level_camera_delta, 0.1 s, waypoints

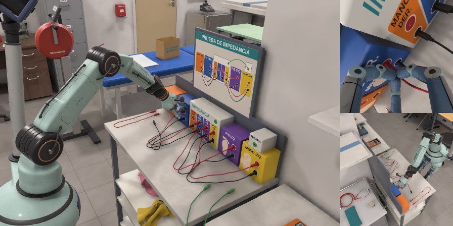R 61 733 1395, 55 78 30, -66 63 -40, 3, tips 0 -10 130, 9 4 134, -9 4 134. Camera 1677, 0 47 88, 100 -1 0

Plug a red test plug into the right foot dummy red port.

R499501500500500501507t500495500i504503500m496502500
